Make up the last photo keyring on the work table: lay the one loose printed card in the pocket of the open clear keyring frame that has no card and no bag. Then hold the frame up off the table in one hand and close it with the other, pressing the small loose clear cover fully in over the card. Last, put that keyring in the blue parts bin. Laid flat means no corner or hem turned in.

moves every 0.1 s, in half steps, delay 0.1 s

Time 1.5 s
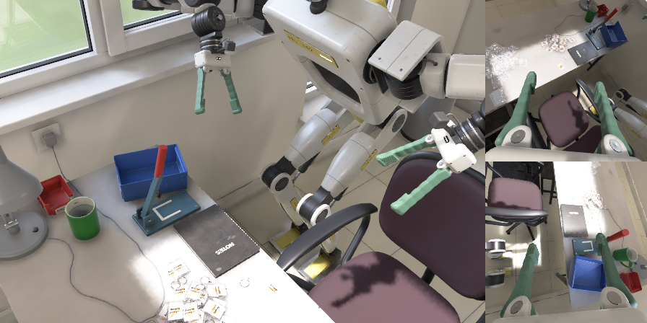C542 R492700522514573433427462443124e433658624 L582674426432573502500498600124e692637471

hold
R500494500 L500496500e502490504
R500482500e503504492 L502482501e503468512
R502468501e506500489 L502468501e503448515
R502456501e507488490 L500454500e502440514
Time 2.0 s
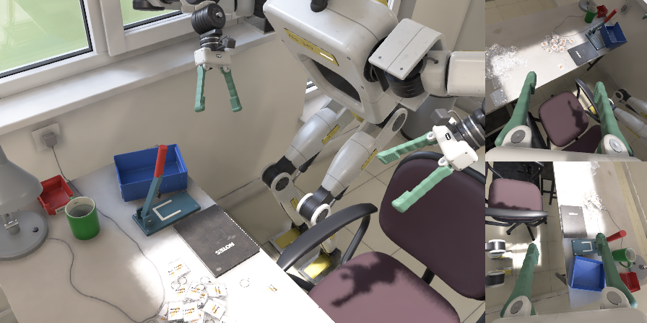C542 R493696522514573433427462443124e433657623 L582670426432573502500498600124e692631473

R500448500499500502500e507476490 L500448500499500502500e500440513
R500456500e508474493 L500454500e503448510
R498462499e507474498 L500460500e502452507
R498460499e507472498 L500462500e501452506
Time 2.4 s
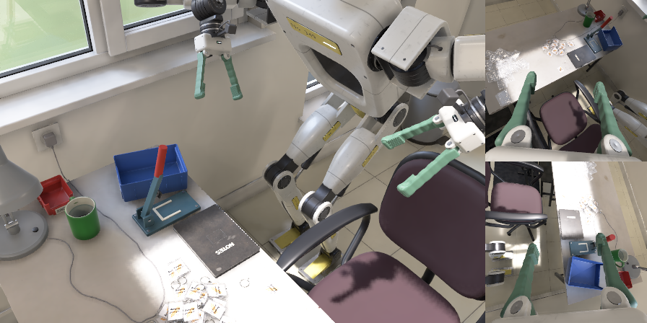C542 R493686522514573433427461443124e435652622 L582660426432573501500498600124e692618475

R500460500e507472498 L500462500e502454504
R500458500e507470498 L500458500e500450503
R500458500e507468498 L500456500e499446504
R500462500e507472498 L498460499e499446504
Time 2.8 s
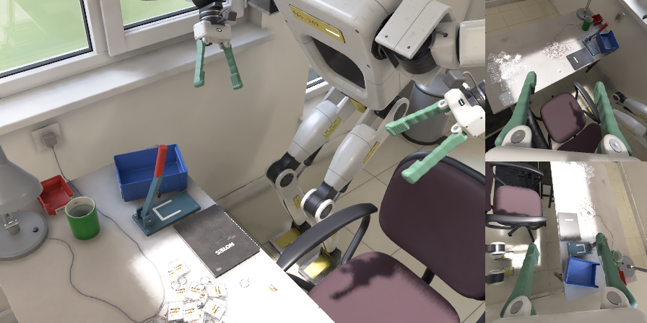C542 R493677522514573433427461443124e436645622 L582651426432573502500498600124e693607476

R500470500e507478498 L498470499e500450503
R500484500501500498500e505492496 L501484498501500498500e499464504
Re502504497 L500496500e498484503
R500502500
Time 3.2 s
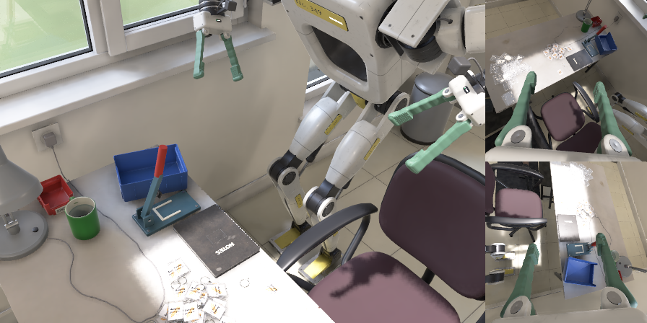C542 R493673522514573433427462443124e437643621 L582647426432573502500497600124e692599477

hold
hold
hold
L481540498499492502493
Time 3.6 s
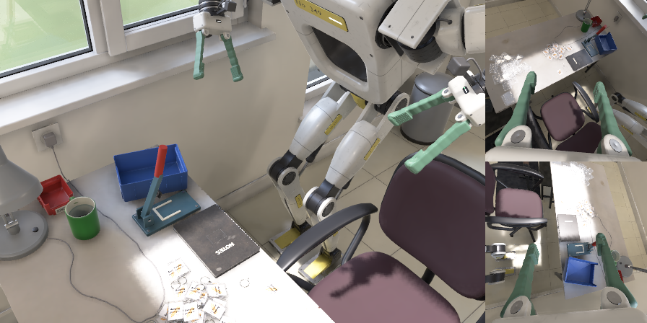C542 R493673522514573433427462443124e437643621 L582647426432573502500498600124e692599477

L461582498498484506486
L451596498498482506500
L454596498498482506486
L453596499496482505500
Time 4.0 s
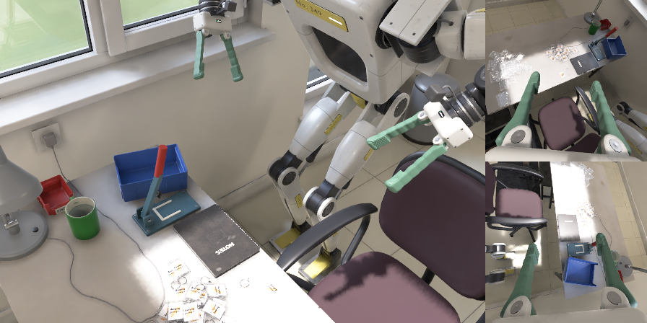C542 R493673522514573433427462443124e437643621 L573666425430571493488499599104e693609471

L452594501496482505493
L453594499498482506500
L456596499498482506493
L456596499496482505500
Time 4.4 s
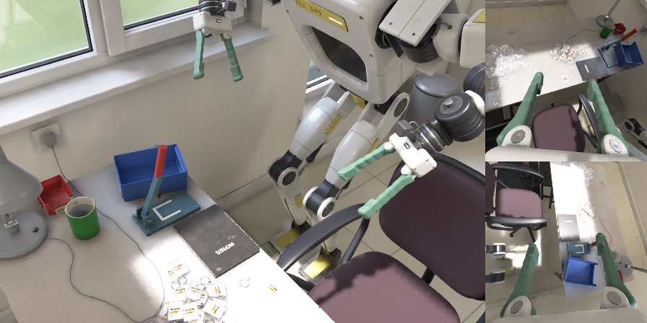C542 R492673522514573433427462443124e437643621 L562687425429568482476499597090e688618462

L453596499495482506493
L453596499495482506500
L456596499498482506493
L456598499498482506500
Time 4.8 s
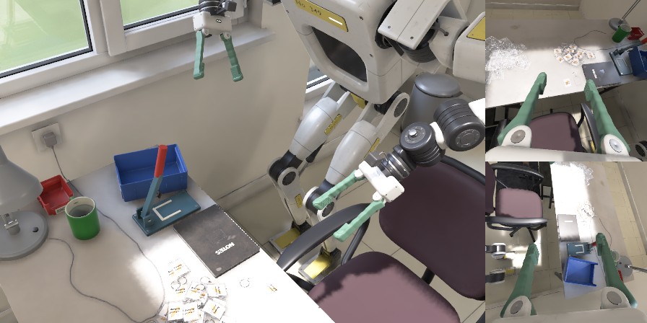C542 R492673522514573433427462443124e437643621 L552707424429564472463500593077e680631451

L456598499496482505492
L454596500496482505500
L453596499496480505493
L454596498496480505500
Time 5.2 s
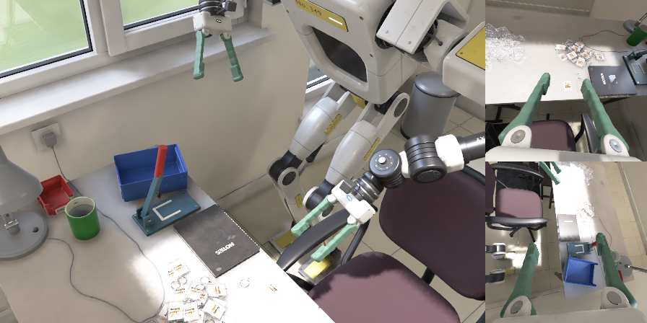C542 R493673522514573433427462443124e437643621 L542728424431561461451500587063e668652444

L456596499498482506493e442604493
L456596499498482506500e440606502
L458590498496482505500e443602509
L476558502
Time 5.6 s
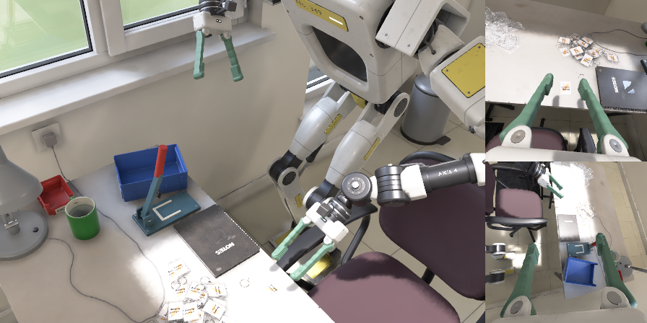C542 R493673522514573433427462443124e437643621 L533749424434558452440499580056e656674444

L493520500
L500502500499498502500
hold
hold
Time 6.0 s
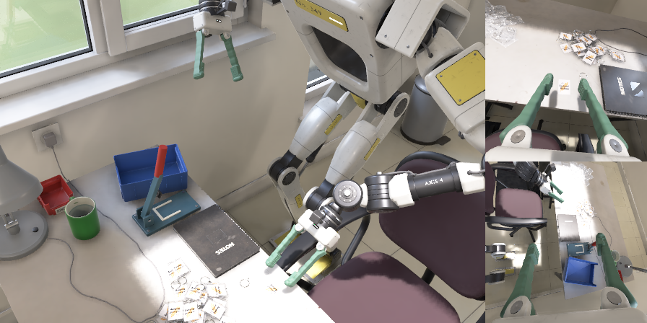C542 R493673522514573433427462443124e437643621 L532751424435557450439499579056e654678444

hold
hold
L492508491500496500482
L484518485500494500464
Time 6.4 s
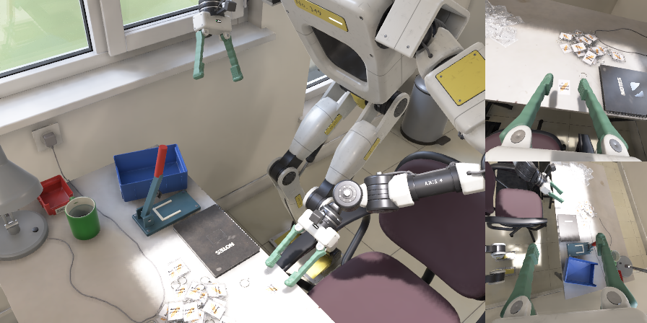C542 R493673522514573433427462443124e437643621 L531752423436557449438500578056e653679444

L479522484500492500500
L481520483500490500460
L482520484500492500462
L487520487498494499500
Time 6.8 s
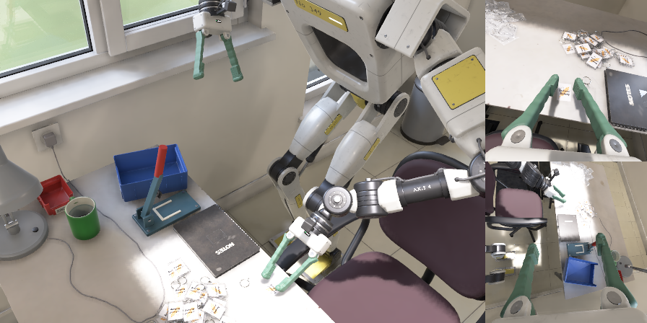C542 R492673522514573433427462443124e437643621 L527756420439557446433499574019e648684445

L492520494498496499500
L497520498
L500518500
L502516501
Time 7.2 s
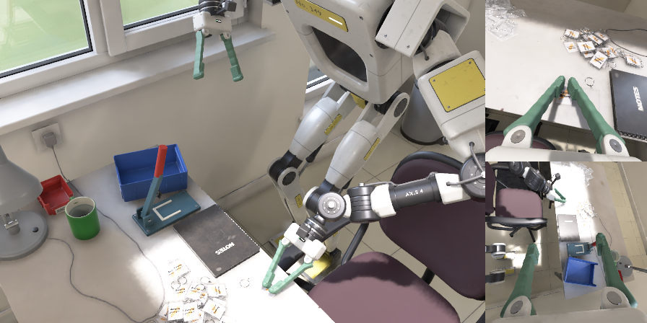C542 R492673522514573433427462443124e437643621 L526761419440557444432500573006e646688446

L500510500
hold
hold
L511506509501502498500
L522504517501504498500
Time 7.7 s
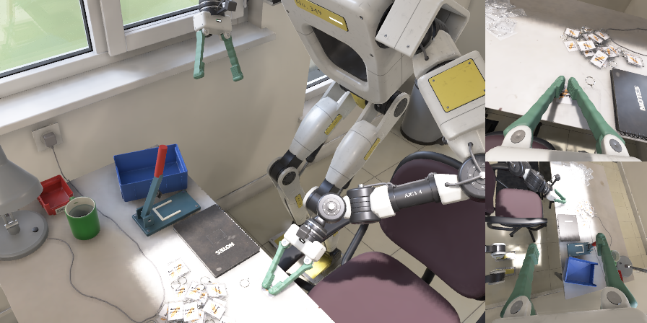C542 R493673522514573433427462443124e437643621 L526761419440557444432500573006e646688447

L530502523500508500500
L533502526500510500500
L533502526500510500500
L532502524500508500500
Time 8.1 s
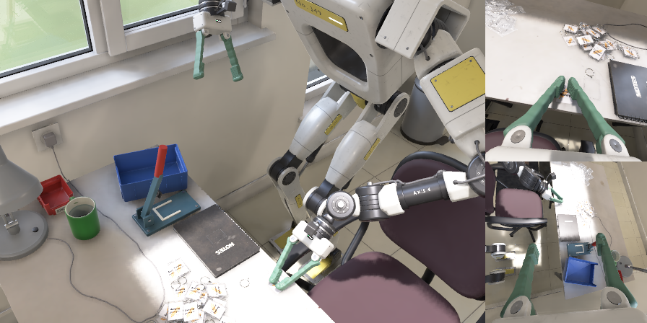C542 R493673522514573433427462443124e437643621 L532761424437557448436500577006e652684447

L524502518500506500500
L513500513
L498490506
L481476505500500500495
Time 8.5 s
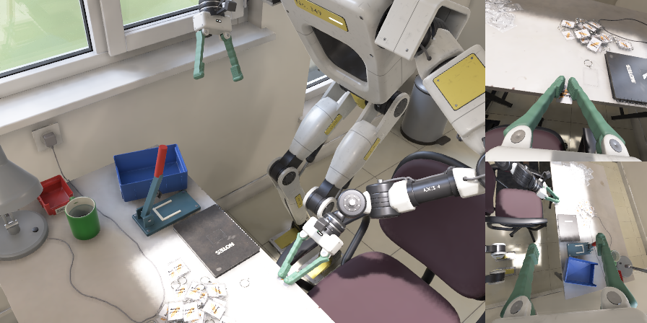C542 R493673522514573433427462443124e437643621 L536761427435557450439500579006e655682447

L447474510
L419486516
L415504516e432542501
L430518512
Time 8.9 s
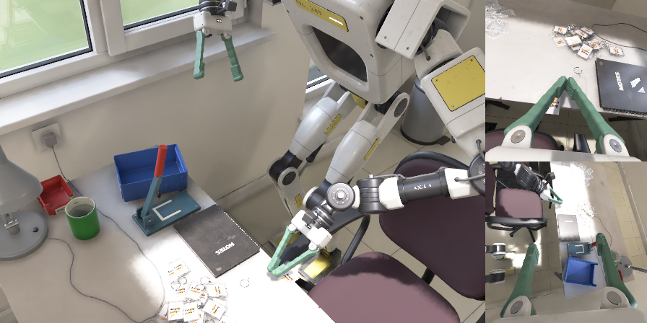C542 R493673522514573433427462443124e437643621 L523757430435557450439500579000e645688447

L461520508
L489516504
L500510500
hold
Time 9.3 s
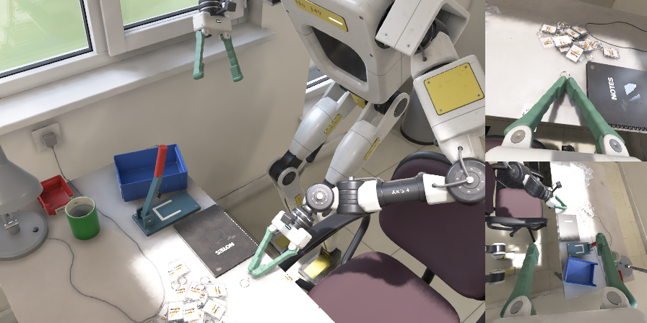C542 R492673522514573433427462443124e437643621 L516761431435557450439500579000e640692448

hold
L511502509
L522502517
L529502522
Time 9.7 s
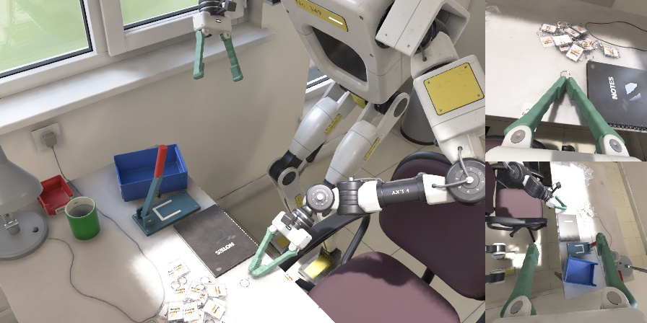C542 R492673522514573433427462443124e437643621 L518761432435557450439500579000e642692448

L530502523
L530502523
L528502519
L519502515
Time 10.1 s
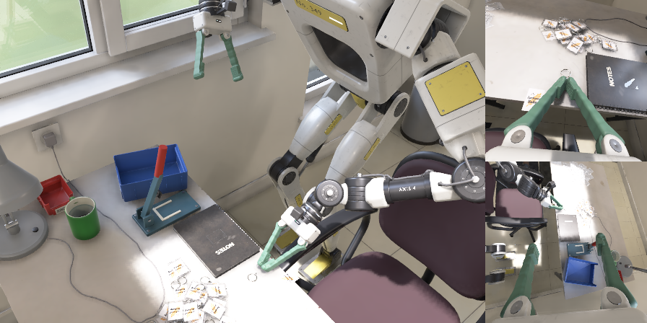C542 R492673522514573433427462443124e437643621 L524761437435557450439500579000e646691449

L513500510
L506490505
L504478498501500498530
L517478488506500492500e511454476
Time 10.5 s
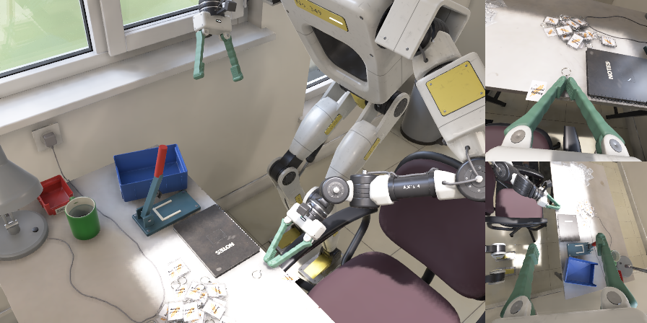C542 R493673522514573433427462443124e437643621 L527759439435557450439500579000e648690449

L535488481511500486500e519434469
L548494474513500483540
L561500466512500484536
L562502469510500487500
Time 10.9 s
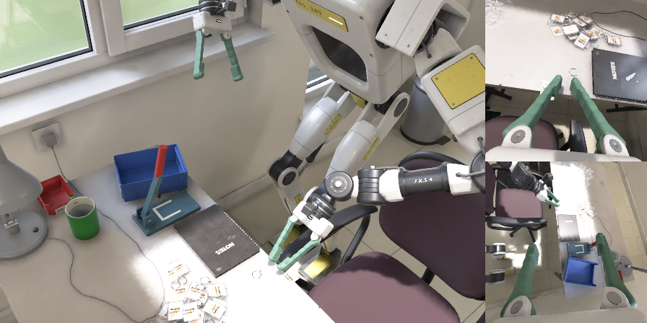C542 R492673522514573433427462443124e437643621 L534757434441566454439500579033e653676443

L536502482
hold
L500502500501500498500
hold
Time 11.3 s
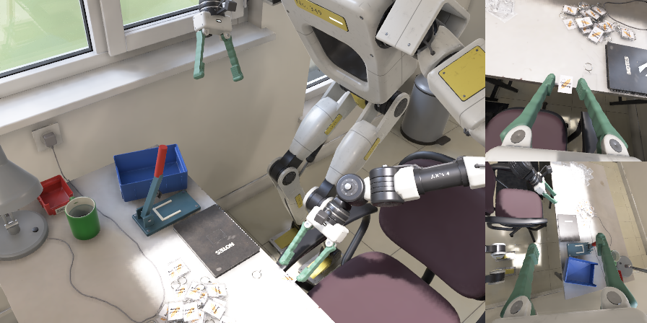C542 R493673522514573433427462443124e437643621 L541757431444570456439500579048e656672443

hold
L498510503497500508493
L499520504492500514500e513538523
L505524504491498511500
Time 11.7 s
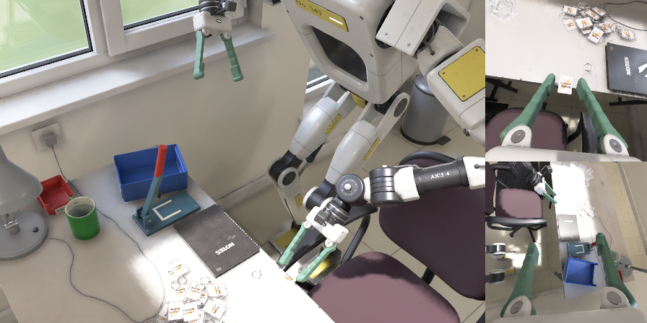C542 R492673522514573433427462443124e437643621 L541759431442568456439499579048e657676445

L504520501494498505500
L500514500
hold
hold
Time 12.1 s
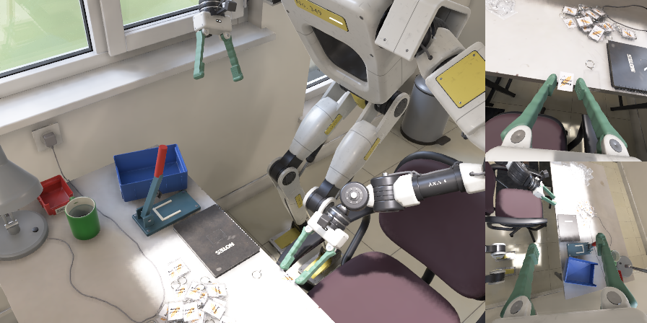C542 R493673522514573433427462443124e437643621 L541762432440564453438500579041e658679447

L500500500500500500492
hold
hold
hold
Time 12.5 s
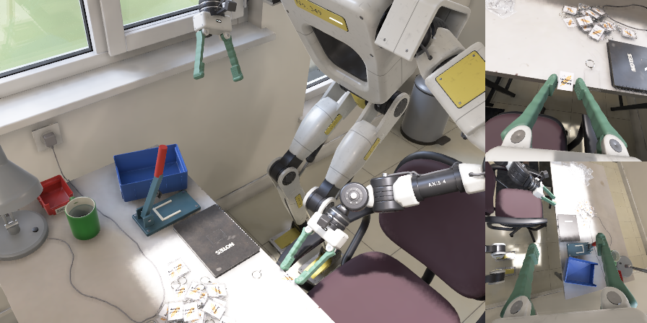C542 R493673522514573433427462443124e437643621 L541762432440564453438500579033e657679447

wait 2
L497482498
L495462494
L492454494
L491458496
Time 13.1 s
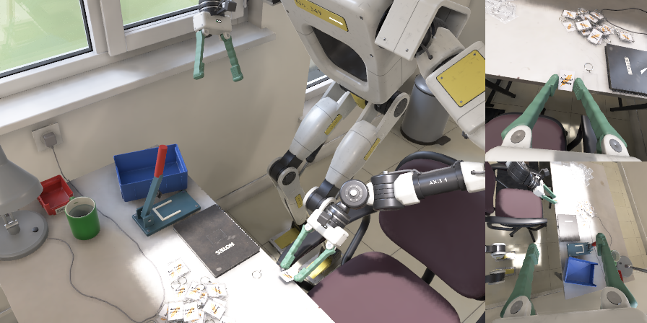C542 R492673522514573433427462443124e437643621 L540757431440564453438500579033e658676445

L482464501501500498500
L470472510502500497500
L464484518505500494500
L460494522505498494500
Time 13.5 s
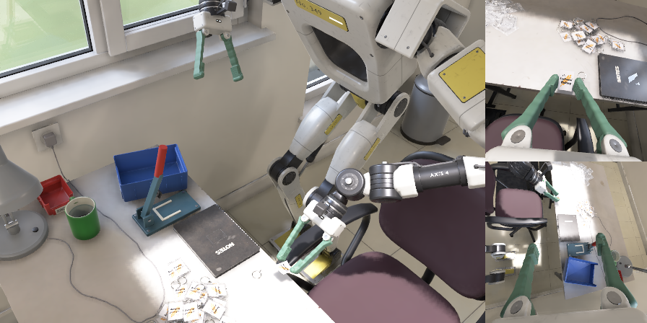C542 R493673522514573433427462443124e437643621 L536750432441565453438500579033e654676444

L456496524505498494500
L459498524505498494500
L469502517504498495500
L480508513502500497500
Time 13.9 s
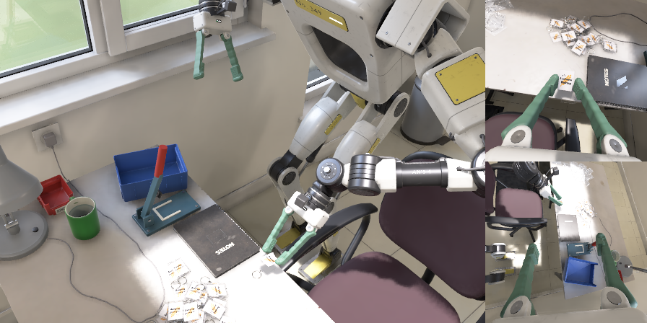C542 R492673522514573433427462443124e437643621 L527749437444569455437500578033e644682443

L489506504
L496502502
hold
hold
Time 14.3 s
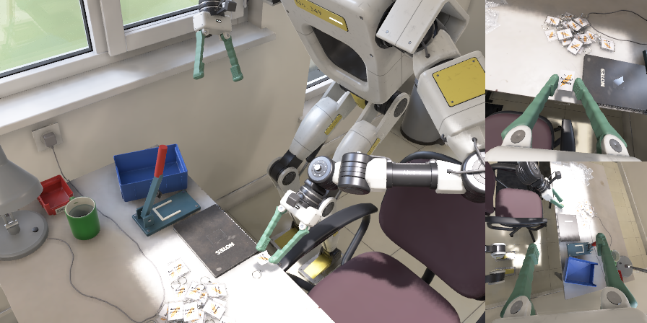C542 R492673522514573433427462443124e437643621 L525750438445570455437500578033e642683443

hold
L505508504508500493500e480488490
L510516507514500485500e461484482
L513520510516500479500e449490484
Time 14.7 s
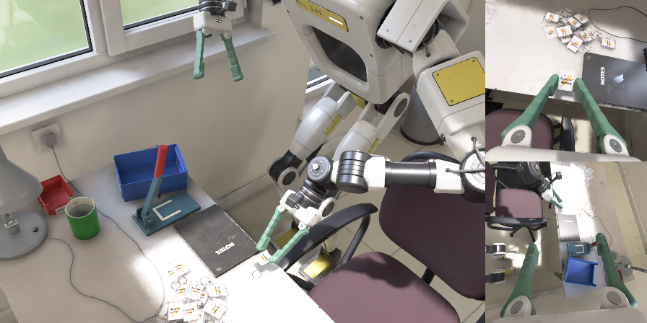C542 R493673522514573433427462443124e437643621 L525752439448575459437499578033e639681441

L516522512518500476500
L517522511519500475500
L517524511519500475500
L512522507515498481500
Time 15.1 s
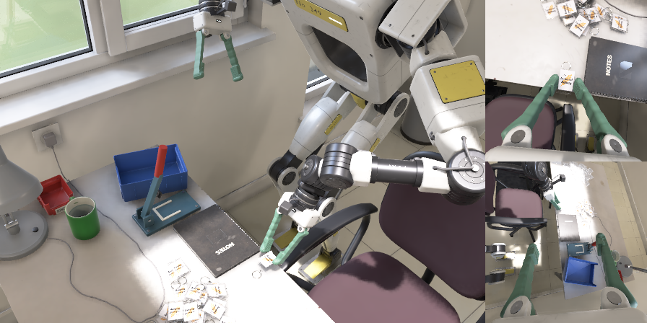C542 R493673522514573433427462443124e437643621 L529756441461587470438499578033e629681439

L508518503507498488500
L503512502
hold
L500502500500500500500
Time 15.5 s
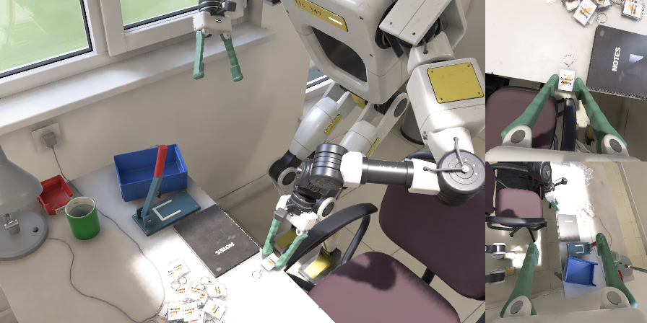C542 R493673522514573433427462443124e437643621 L530759442466590472437500578033e625681439

hold
L500500500
hold
L498502499501500498500
L496504499505500494500
L496506499507500490500
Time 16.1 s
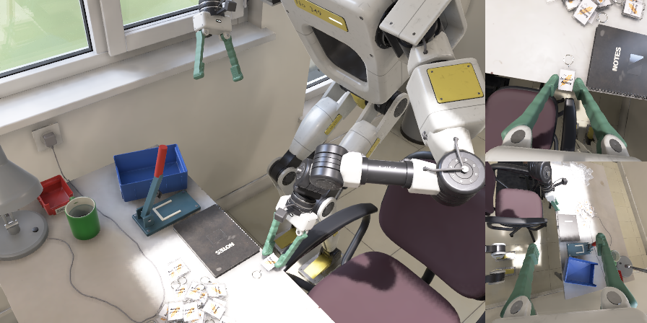C542 R493673522514573433427462443124e437643621 L530759442467590473437500578033e624681439

L497506500507500490500e474490495
L500506500505500494500
hold
hold
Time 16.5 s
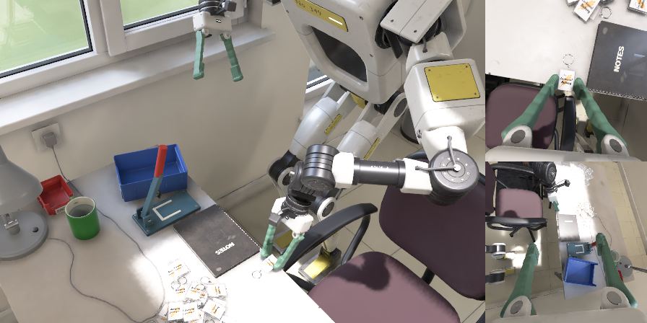C542 R492673522514573433427462443124e437643621 L529761442472593477437500578033e620680439

hold
hold
hold
L500500500500500500517
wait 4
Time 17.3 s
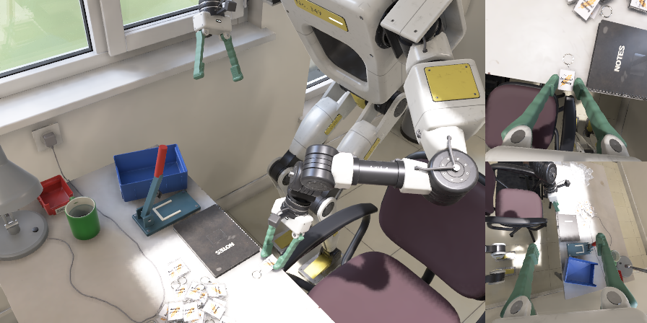C542 R492673522514573433427462443124e437643621 L529761442472593477437500578035e620680439

hold
hold
hold
L500498500500500500506
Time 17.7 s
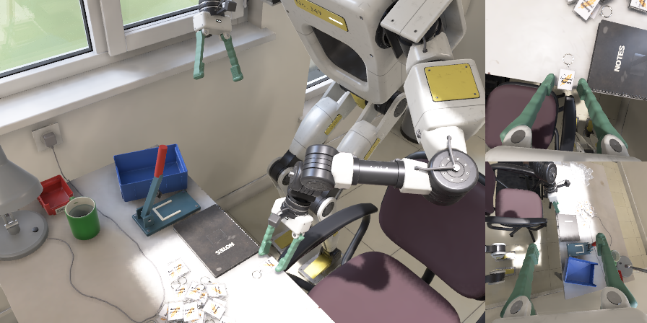C542 R493673522514573433427462443124e437643621 L529761442472593477437500578050e620680439

L500490500499500502500
L498482499496500505500
L497482498489500514500
L497486498483500522500
